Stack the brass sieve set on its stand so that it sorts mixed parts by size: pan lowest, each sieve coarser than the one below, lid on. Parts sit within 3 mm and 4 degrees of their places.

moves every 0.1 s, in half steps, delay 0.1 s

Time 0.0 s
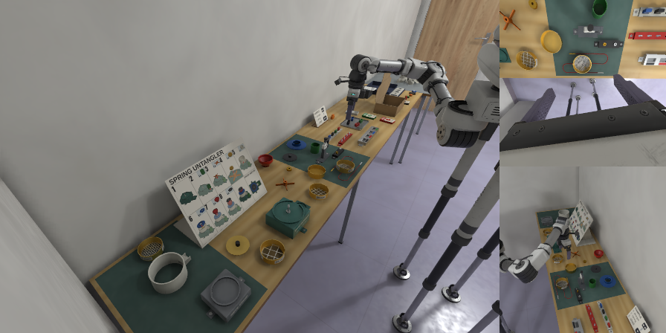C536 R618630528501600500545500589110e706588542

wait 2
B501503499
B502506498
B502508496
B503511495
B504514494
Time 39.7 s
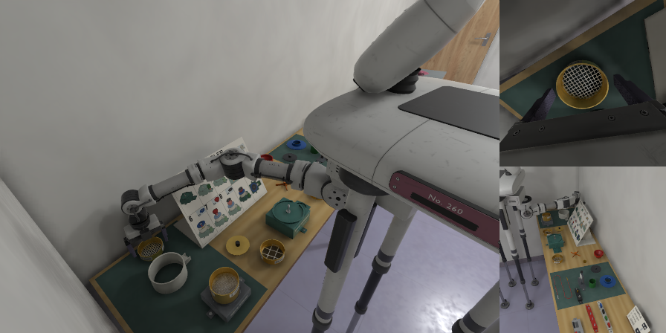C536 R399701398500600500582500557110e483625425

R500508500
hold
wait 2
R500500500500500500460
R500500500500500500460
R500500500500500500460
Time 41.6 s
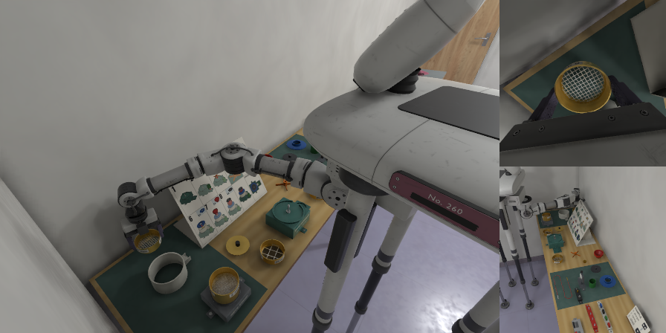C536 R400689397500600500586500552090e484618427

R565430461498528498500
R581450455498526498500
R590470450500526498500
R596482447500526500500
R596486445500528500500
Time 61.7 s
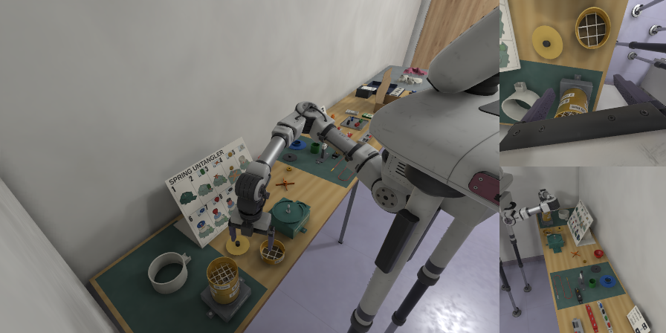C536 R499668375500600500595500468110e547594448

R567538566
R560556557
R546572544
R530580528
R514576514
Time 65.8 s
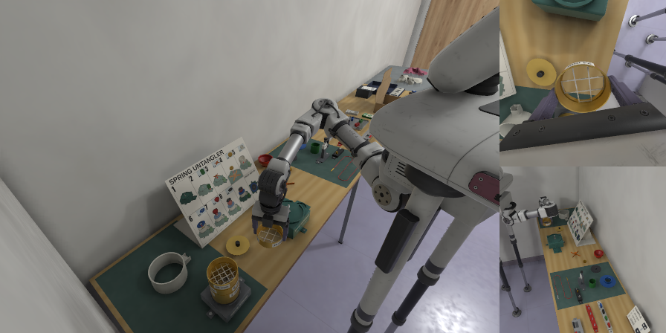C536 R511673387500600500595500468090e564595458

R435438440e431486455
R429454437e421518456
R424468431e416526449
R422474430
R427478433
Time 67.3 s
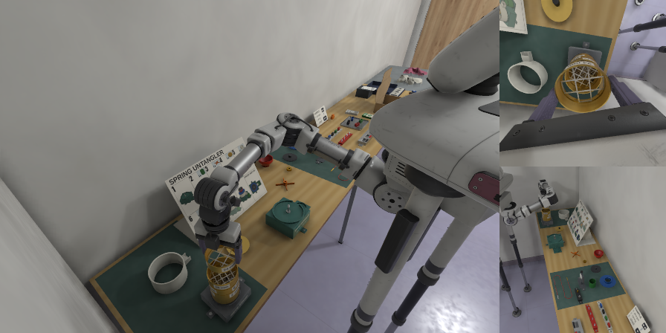C536 R476656355500600500595500468090e528595428

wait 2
R499510496
R497522490
R497530490
R497530494
R500530498
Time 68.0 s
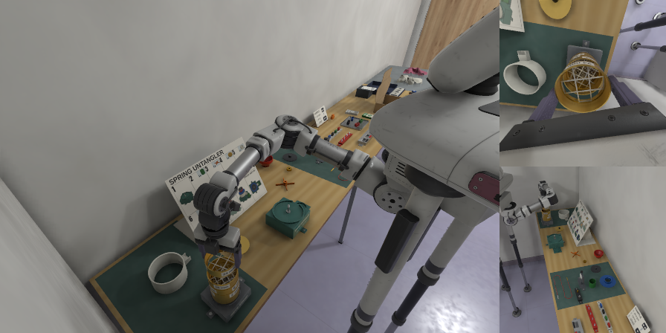C536 R475660353500600500595500468090e527597427

R500526500
R500522500
R500518500
R500514500
R500512500
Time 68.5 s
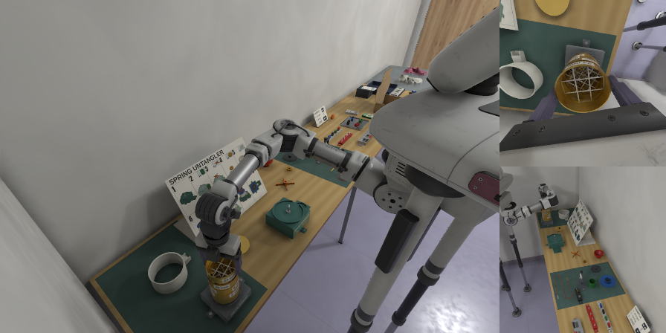C536 R475667353500600500595500468090e526600427

hold
R500504500
hold
hold
R500504500498500500519
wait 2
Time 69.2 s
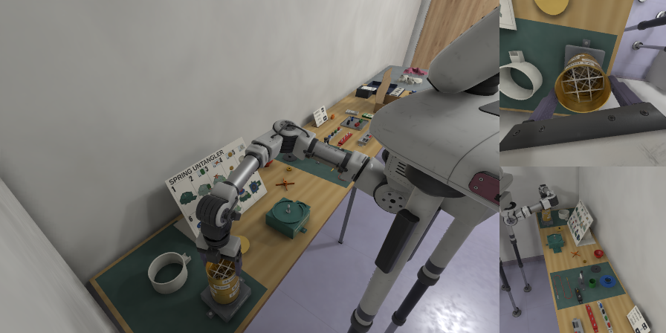C536 R475668353500600500595500468090e526601427

hold
hold
hold
R500490500
R500474500
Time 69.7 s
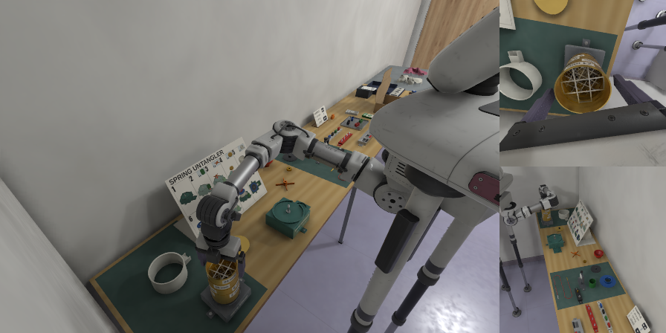C536 R475669353500600500595500468109e526601428

R501454506
R502438518
R506448544
R510480575
R515508599
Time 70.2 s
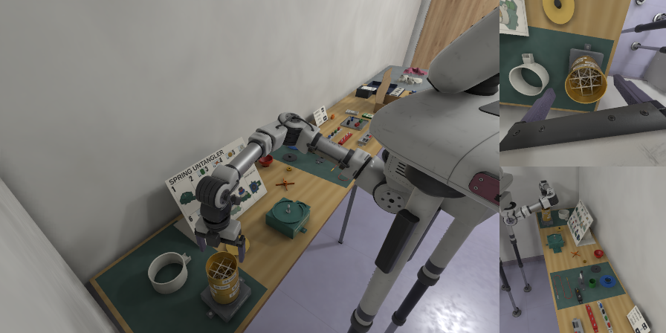C536 R476657359500600500595500468109e530596430

R516518605
R516522605
R516524603502500500500
R515532601
R512546593
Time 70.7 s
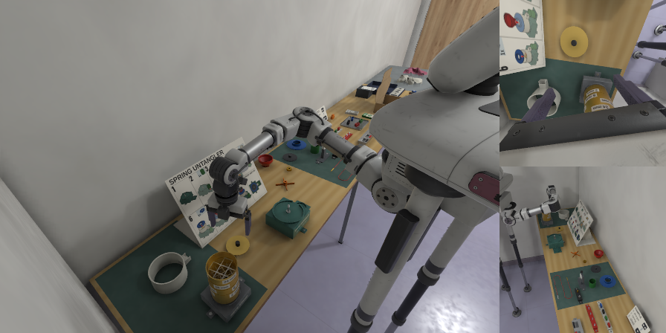C536 R480662386500600500595500468109e544598447

R510566577
R507584556
R504594532
R502594514
R501584504
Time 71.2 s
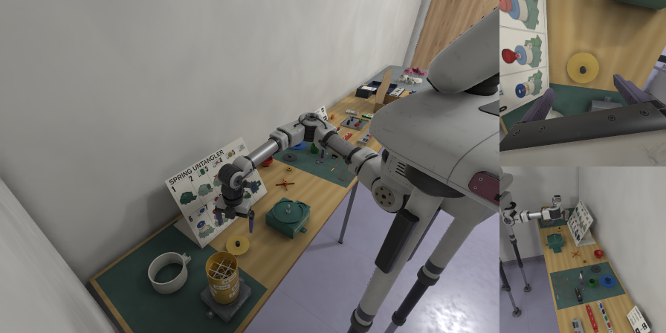C536 R482682402500600500595500468109e553607456

R500568500
R500550500
R500532500
R500516498
R500506500
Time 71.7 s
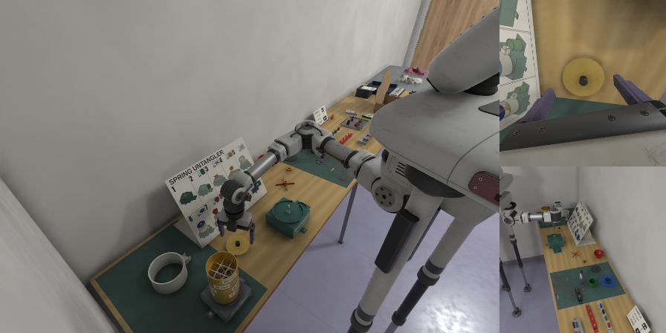C536 R482697402500600500595500468109e552616456

R500502500
hold
hold
R500516500500500500460
R502530500500500500460
R502530498500500500460
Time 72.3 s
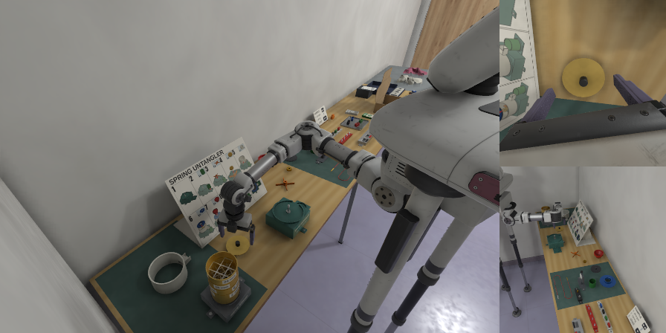C536 R482698402500600500595500468109e551617456

R500520498
R500512498
R500504500500500500460
R500500500500500500463
hold
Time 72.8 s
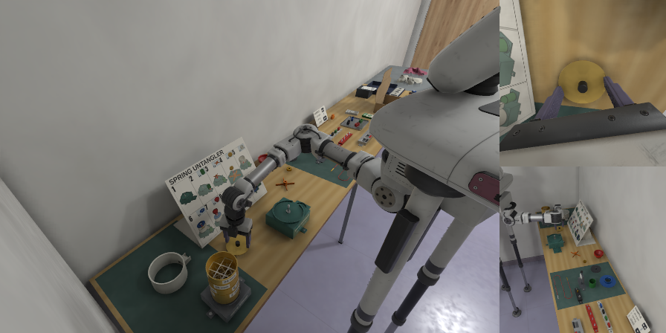C536 R482703401500600500595500468069e551619455

hold
hold
hold
hold
R500500500500500500460
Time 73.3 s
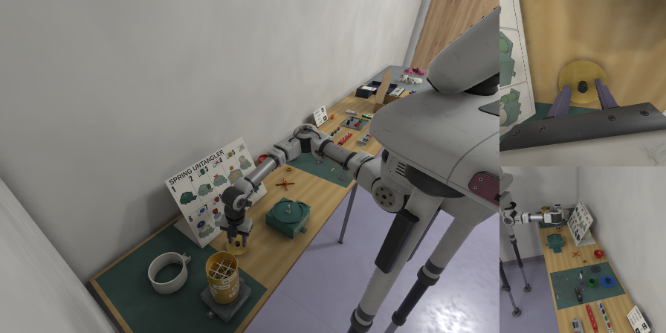C536 R482703401500600500595500468045e551619455

R500500500500500500460
R500500500500500500468
hold
R500498500
R500482500
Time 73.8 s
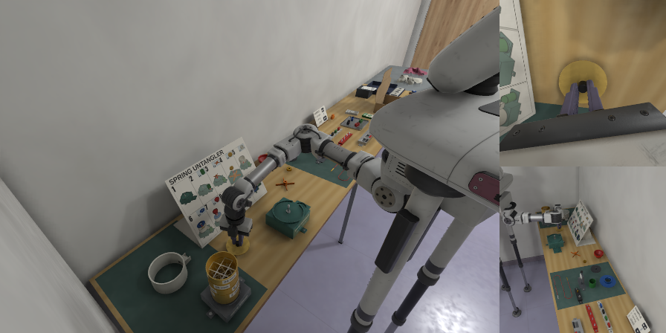C536 R482703401500600500595500468016e551619455

R500462500
R500438500
R500422498
R499406494
R498396488
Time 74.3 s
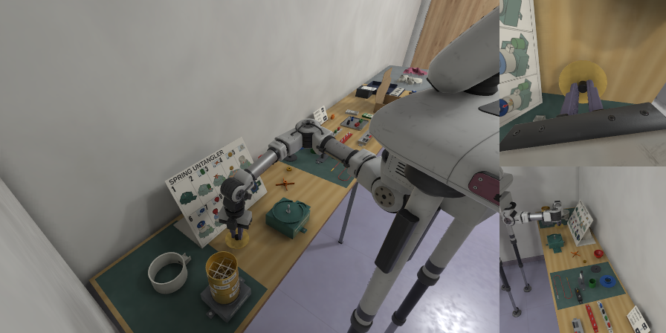C536 R482691401500600500595500468016e552613456

R497392480
R496396470
R494404456
R492410443
R490424425
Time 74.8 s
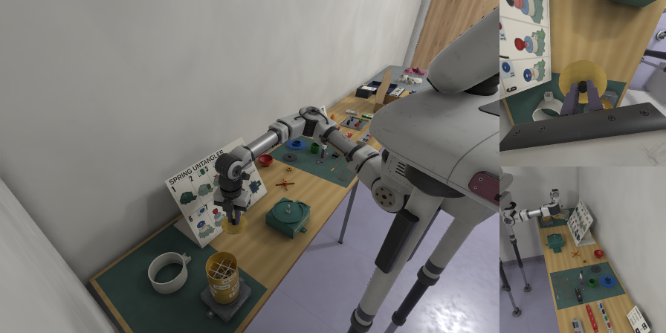C536 R481664395500600500595500468016e551599453

R488440411
R487460401
R485470399
R485480405
R489486417
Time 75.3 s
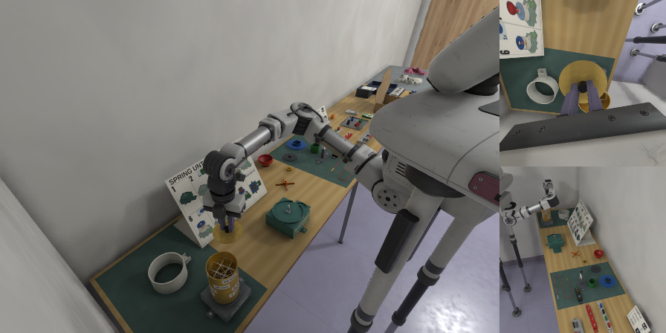C536 R478650372500600500595500468016e539591439

R491494433
R493498448
R496504466
R498508482
R497508494
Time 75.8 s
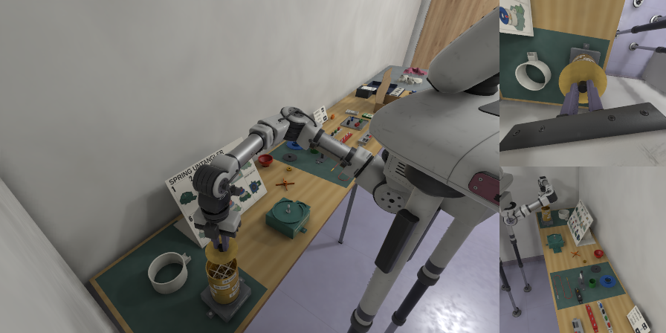C536 R476648356500600500595500468016e530590428

R498506500
R500504500
hold
hold
hold
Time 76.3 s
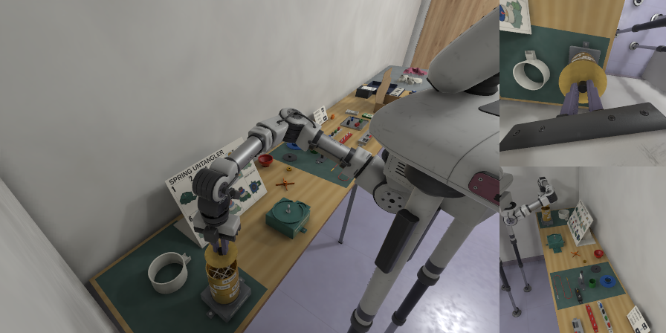C536 R476650355500600500595500468016e529591427

R497510496
R497520492
R497528490
R497530494
R499528496
R500526498
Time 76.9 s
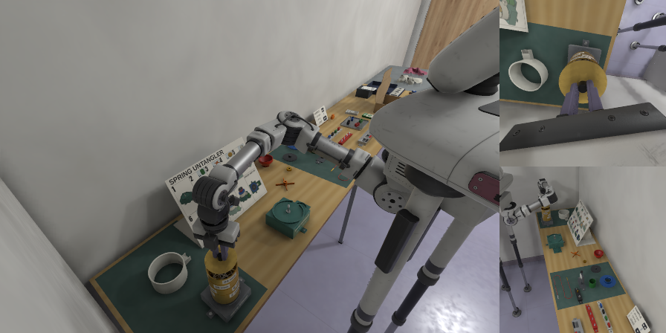C536 R475655353500600500595500468016e528593427

R500522500
R500518500
R500514500
R500512500
hold
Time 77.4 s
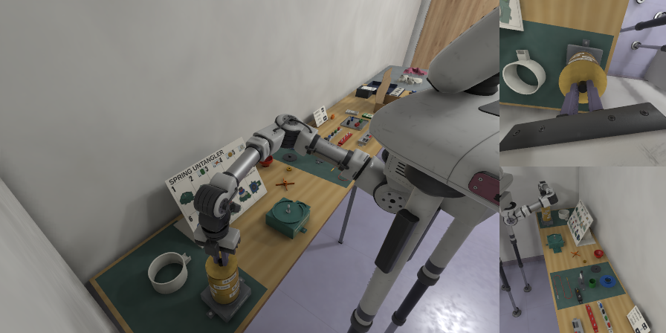C536 R475661353500600500595500468016e527596427

R500504500
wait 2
R500502500500500500540
R500500500500500500540
R500500500500500500540
R500500500500500500540
R500498500500500500540
R500498500500500500540
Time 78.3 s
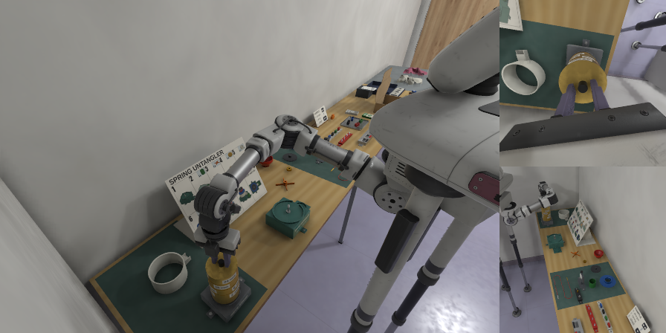C536 R475661353500600500595500468036e527596427

R500498500500500500540
R500496500500500500540
R500486500500500500534
R500474502
R504454501
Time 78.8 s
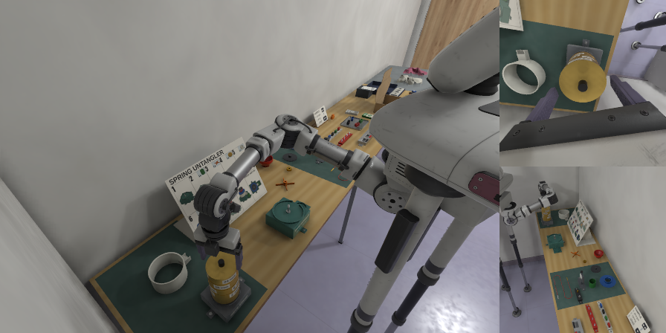C536 R475660353500600500595500468105e527596427

R510436503
R525432505
R542440509e519488522
R548456510e516510528
R542472511e513510524
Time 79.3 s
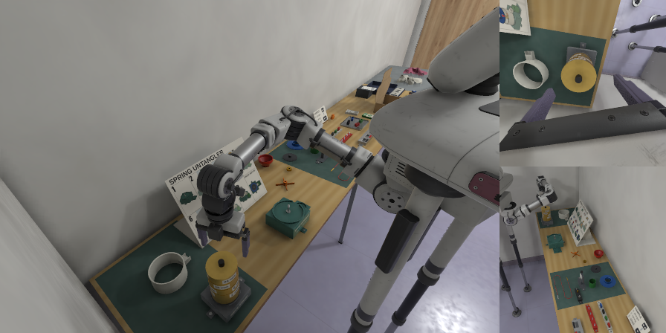C536 R480645354500600500595500468110e531590429

R529484508
R519490504
R510496501
hold
hold
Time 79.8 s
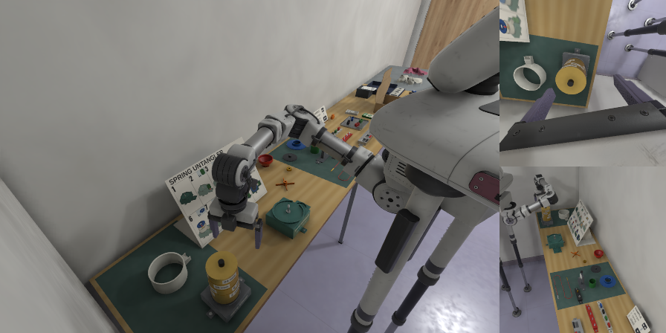C536 R487641356500600500595500468110e534590433

hold
hold
hold
hold
hold
